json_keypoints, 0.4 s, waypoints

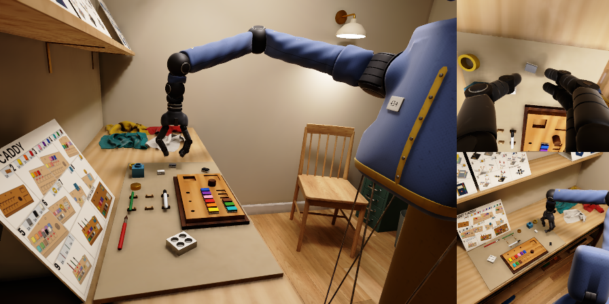R 805 -453 887, -1 0 -100, -98 -19 0, 43, tips 0 -34 177, 15 32 178, -15 32 178. Base. Camera 740 645 1237, -15 -94 -30, -99 13 8
{"arm": {"points": [805.4, -453.1, 1006.6, 835.7, -446.8, 886.4, 773.9, -458.6, 886.7], "thumb": [0.0, -33.8, 176.8], "index": [15.2, 31.7, 177.9], "middle": [-15.2, 31.6, 177.9]}, "base": [0.0, 0.0, 0.000]}

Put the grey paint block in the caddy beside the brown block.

{"arm": {"points": [811.7, -461.1, 991.3, 843.0, -456.0, 871.3, 780.9, -467.4, 871.2], "thumb": [0.0, -33.8, 176.7], "index": [15.2, 31.8, 177.8], "middle": [-15.2, 31.7, 177.8]}}
